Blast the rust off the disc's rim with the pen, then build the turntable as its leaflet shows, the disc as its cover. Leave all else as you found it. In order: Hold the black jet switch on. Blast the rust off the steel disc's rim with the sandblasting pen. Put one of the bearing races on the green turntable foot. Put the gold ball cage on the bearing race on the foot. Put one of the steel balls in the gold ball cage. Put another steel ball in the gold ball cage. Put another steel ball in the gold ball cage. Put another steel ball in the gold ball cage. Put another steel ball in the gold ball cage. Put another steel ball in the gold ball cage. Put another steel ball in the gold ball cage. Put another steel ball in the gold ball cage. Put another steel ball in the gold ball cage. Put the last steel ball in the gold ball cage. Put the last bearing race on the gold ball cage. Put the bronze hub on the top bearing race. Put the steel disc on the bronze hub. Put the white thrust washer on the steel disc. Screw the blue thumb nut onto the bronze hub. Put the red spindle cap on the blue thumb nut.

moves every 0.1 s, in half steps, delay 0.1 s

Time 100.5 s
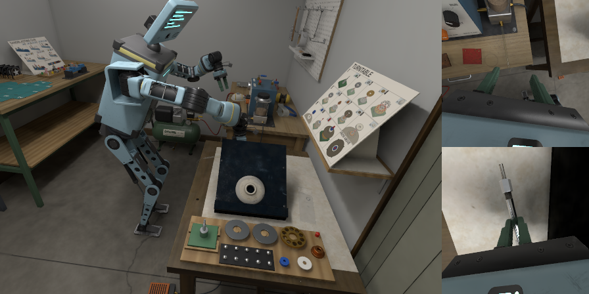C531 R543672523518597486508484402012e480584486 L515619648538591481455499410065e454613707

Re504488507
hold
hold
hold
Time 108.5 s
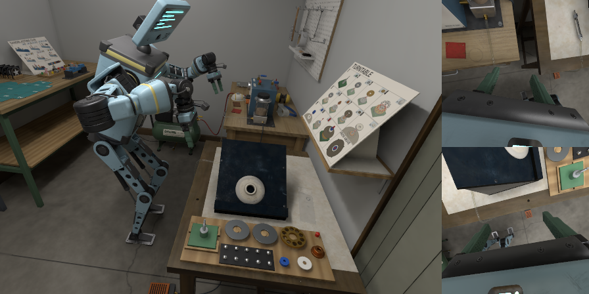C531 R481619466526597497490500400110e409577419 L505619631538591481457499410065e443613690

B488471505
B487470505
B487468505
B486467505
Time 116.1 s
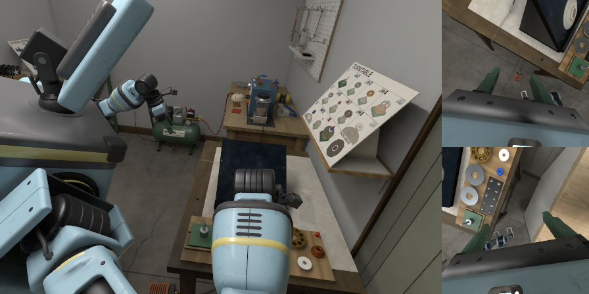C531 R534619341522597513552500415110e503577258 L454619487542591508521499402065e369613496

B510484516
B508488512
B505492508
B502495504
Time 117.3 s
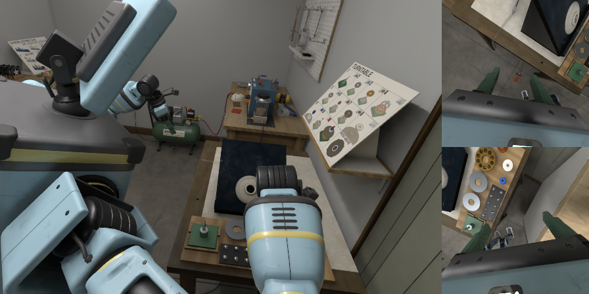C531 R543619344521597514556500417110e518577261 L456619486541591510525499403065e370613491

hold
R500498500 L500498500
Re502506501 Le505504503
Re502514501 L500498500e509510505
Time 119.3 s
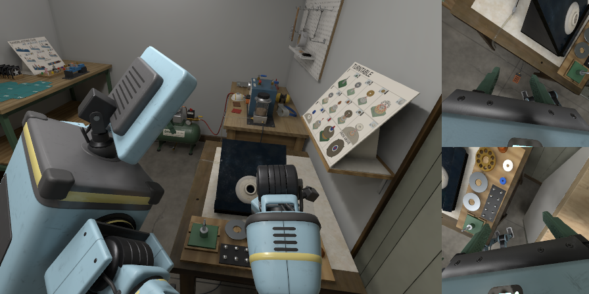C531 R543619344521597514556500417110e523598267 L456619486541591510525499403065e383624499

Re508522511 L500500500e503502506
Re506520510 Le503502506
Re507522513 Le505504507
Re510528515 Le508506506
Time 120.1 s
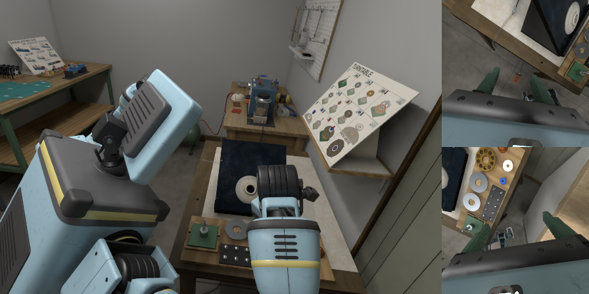C531 R543619344521597514556500417110e527608272 L456619486541591510525499403065e385625502

hold
Re502504501 Le497500501
hold
hold
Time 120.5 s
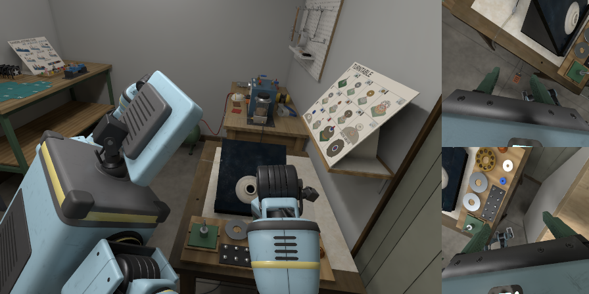C531 R543619344521597514556500417110e527609272 L456619486541590510525499403065e385625502

hold
E495502
E476511
E449524
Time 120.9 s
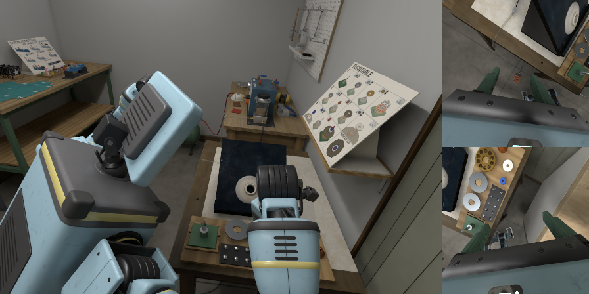C531 R543619344521597514556500417110e527609272 L456619486541590510525499403065e385625502

E428534
E426535
E447525
hold
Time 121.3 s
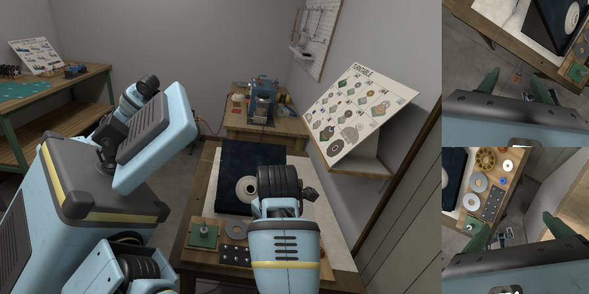C531 R543619344521597514556500417110e527609272 L456619486541590510525499403065e385625502

hold
hold
hold
hold
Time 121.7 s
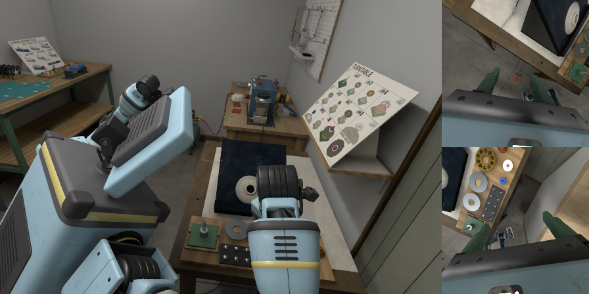C531 R543619344521597514556500417110e527609272 L456619486541590510525499403065e385625502

hold
hold
hold
hold
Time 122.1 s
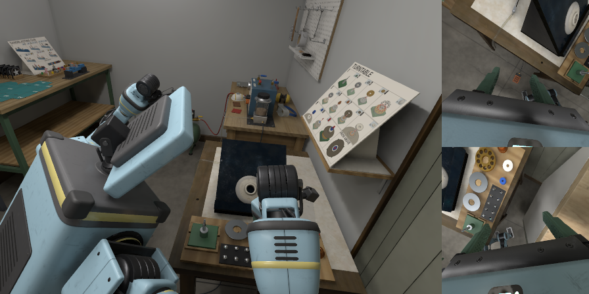C531 R543619344521597514556500417110e527609272 L456619486541590510525499403065e385625502

hold
hold
hold
hold
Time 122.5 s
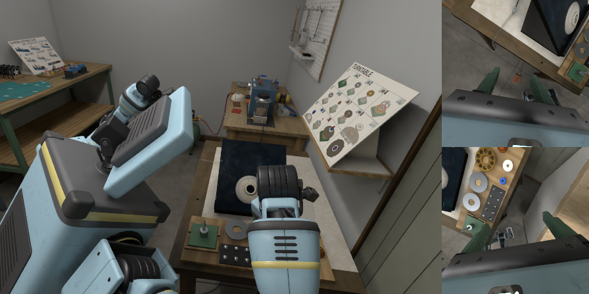C531 R543619344521597514556500417110e527609272 L456619486541590510525499403065e385625502

hold
hold
hold
hold
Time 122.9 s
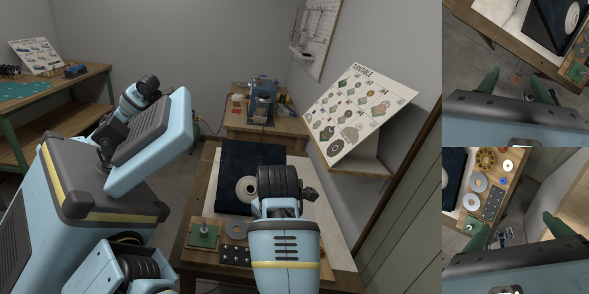C531 R543619344521597514556500417110e527609272 L456619486541590510525499403065e385625502

hold
hold
hold
hold
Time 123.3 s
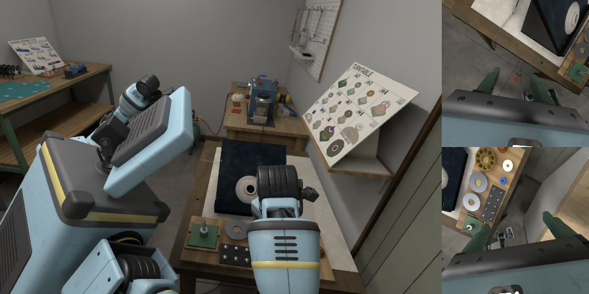C531 R543619344521597514556500417110e527609272 L456619486541590510525499403065e385625502

hold
hold
hold
hold
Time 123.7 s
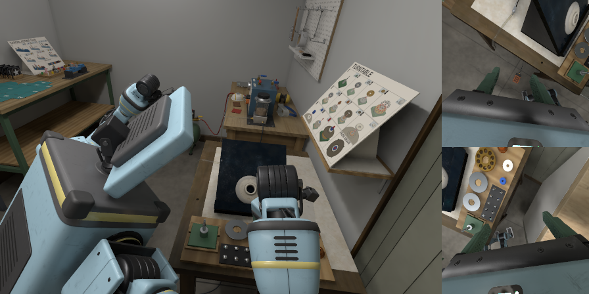C531 R543619344521597514556500417110e527609272 L456619486541590510525499403065e385625502

hold
hold
hold
hold
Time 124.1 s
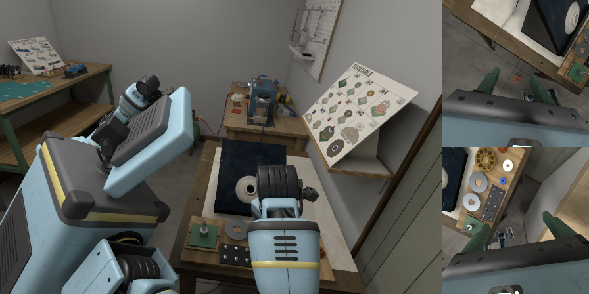C531 R543619344521597514556500417110e527609272 L456619486541590510525499403065e385625502

hold
hold
hold
R500502502
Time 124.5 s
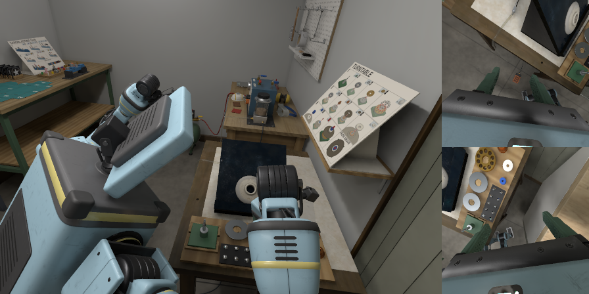C531 R543619344521597514556500417110e527609272 L456619486541590510525499403065e385625502

R496508514500500502500
R494518529497500504500e515498522
R489534551495498505500e527500540
R485550571495498509500e533498555
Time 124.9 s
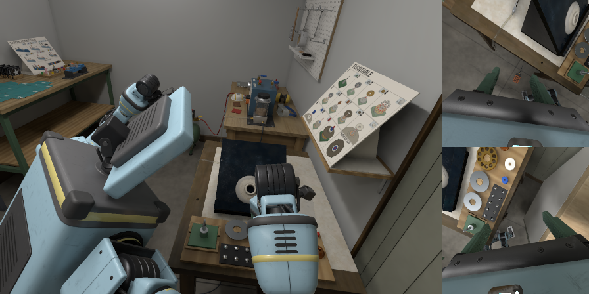C531 R542622349520597513556500417110e529609274 L456619486541591510525499403065e385625502

R481558582495498509500
R480558586493498509500
R480558588493498509500
R480560588494498511500
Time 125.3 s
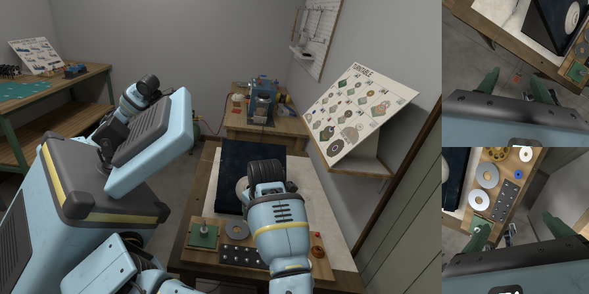C531 R538634366513599508558499418110e536608288 L456619486541591510525499403065e385625502

R480560586494498511500e523492582
R483560584495498509500e519494583
R483560584495498507500e519508587
R481566582495498507500e515514585
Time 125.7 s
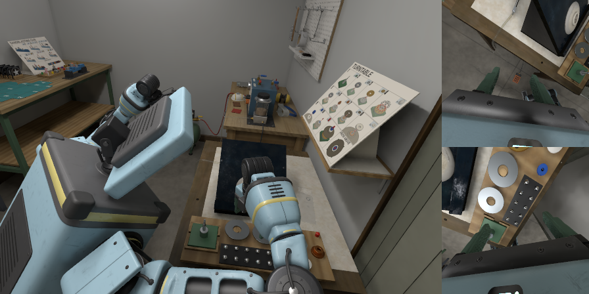C531 R534647385505600503559500419110e541606306 L456619486541591510525499403065e385625502

R484572575497498508500
R487576567497500506500
R489574555
R490568541
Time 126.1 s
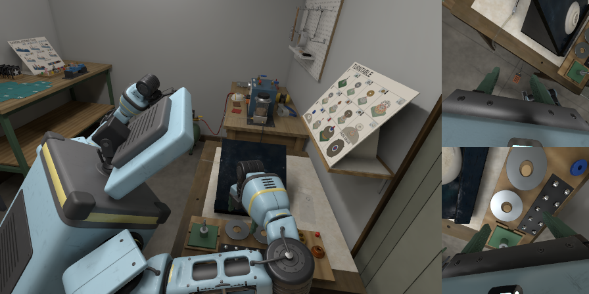C531 R530663401500600500559500420110e544611323 L456619486541591510525499403065e385626502

R494548527
R498530516 L500500500
hold
R500504502
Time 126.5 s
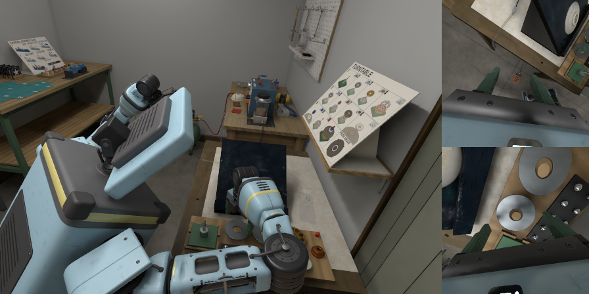C531 R529672406500600500559500420110e545616330 L456619486541590510525499403065e385626502

hold
R500500500
hold
hold
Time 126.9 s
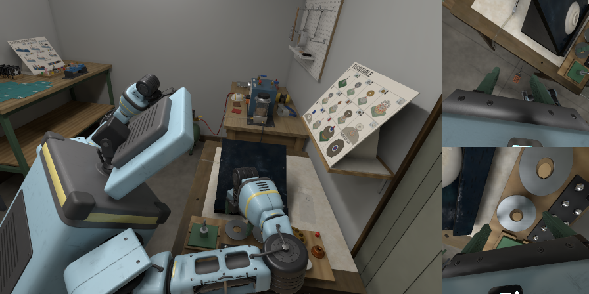C531 R529672406500600500559500420110e545616330 L456619486541590510525499403065e385626502

hold
hold
hold
hold
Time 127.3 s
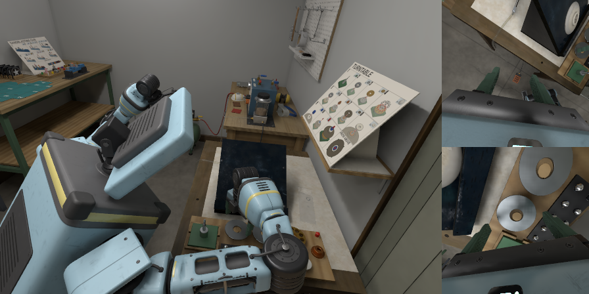C531 R529672406500600500559500420110e545616330 L456619486541590510525499403065e385626502

R502508498
R502520498
R502532498498498500500
R502538498e502514500
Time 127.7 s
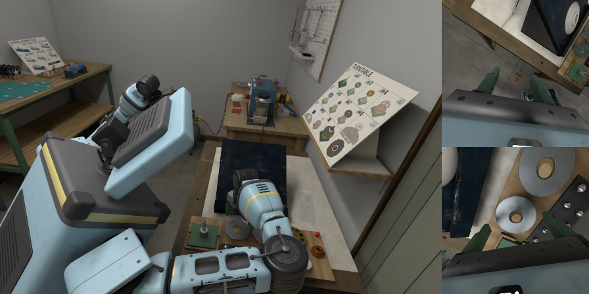C531 R530674406500600500559500420110e545617330 L456619486541590510525499403065e385626502

R502532498e500506502
R500520498e500504500
R500508500
hold
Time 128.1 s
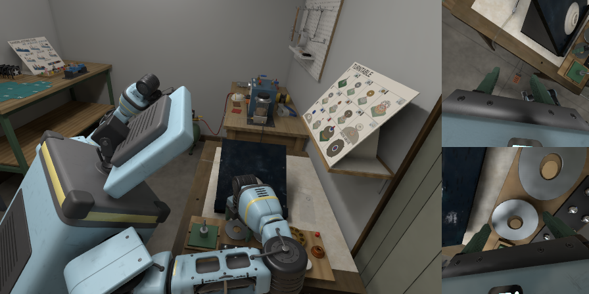C531 R530681406500600499560500420110e545619330 L456619486541590510525499403065e385625502

hold
R500500500500500500476 L500500500
hold
R500500500
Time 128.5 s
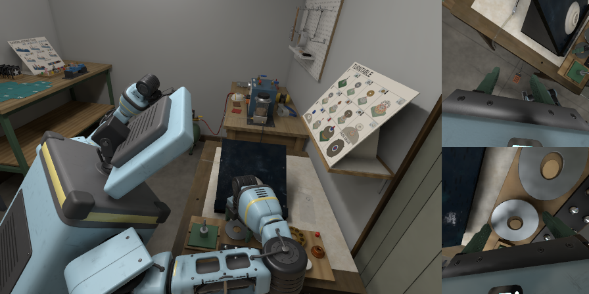C531 R530681406500600500560500420102e545620330 L456619486541590510525499403065e385625502

hold
hold
hold
R500490500500500500492
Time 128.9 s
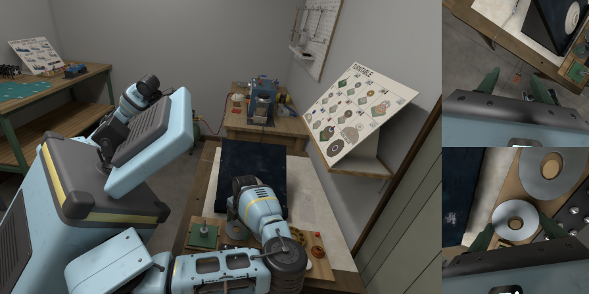C531 R530681406500600500560500420093e545620330 L456619486541590510525499403065e385626502

R500474500
R494448499500504500500
R482420496500508500500
R469404492500512500500
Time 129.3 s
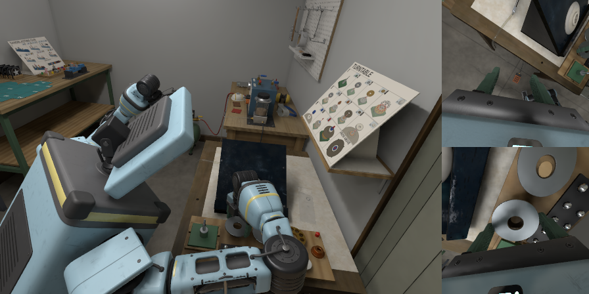C531 R530676406500600499559500419093e545618330 L456619486541591510525499403065e385626502

R455404488500514500500e491446495
R438422484500516500500
R418448477500514500500
R407472473500512502500
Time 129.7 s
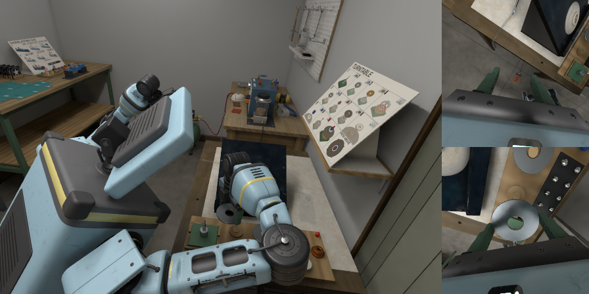C531 R518656402500600500549500413093e543607329 L456619486541591510525499403065e385626502

R409490472500510502500
R426512478500508500500e494486513
R453536488500506500500
R477556493
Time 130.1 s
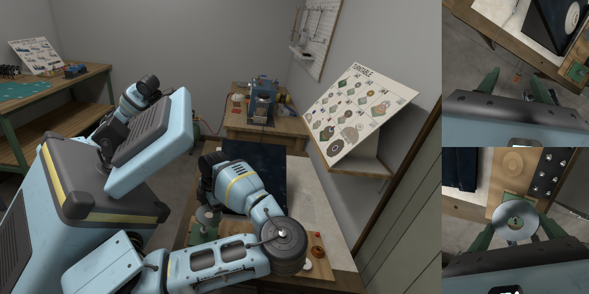C531 R501656397501600500543500410093e542603331 L456619486541590510525499403065e385626502

R492566497
R498560500
R500542500500502500500
R500522500
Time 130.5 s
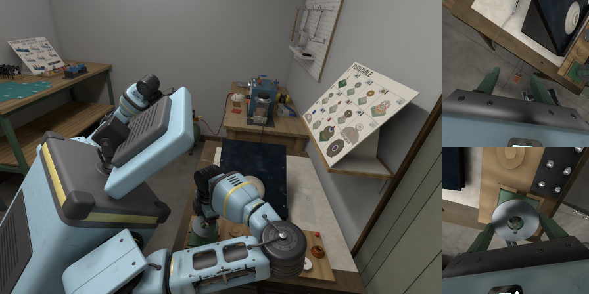C531 R499669396500600500542500409093e543609333 L456619486541591510525499403065e385626502

R500506500500500500500
R500500500
hold
hold
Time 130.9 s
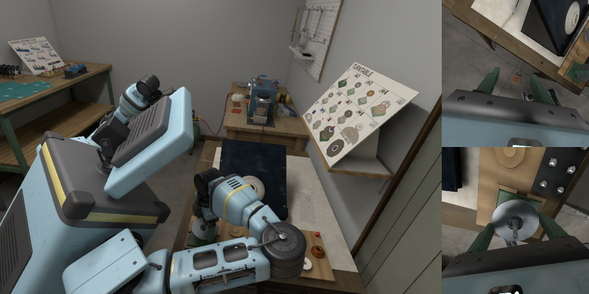C531 R499671396500600500542500409093e543611333 L456619486541590510525499403065e385626502

hold
hold
hold
hold
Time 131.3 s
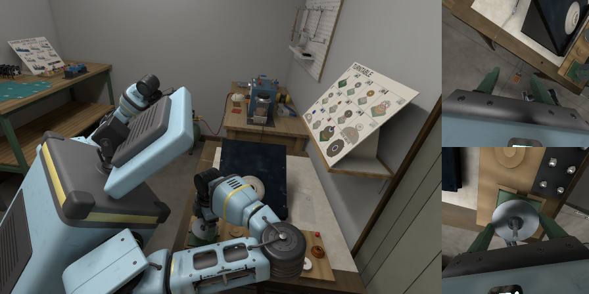C531 R499671396500600500542500409093e543611333 L456619486541590510525499403065e385626502

R498504500
R496510499
R496512499
R498510502
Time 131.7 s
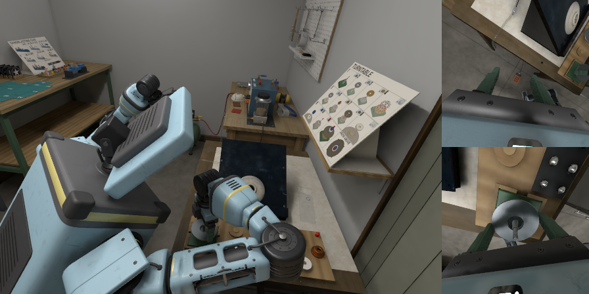C531 R499672396500600500542500409093e543612334 L456619486541591510525499403065e385626502

R500506500
R500502500
hold
hold
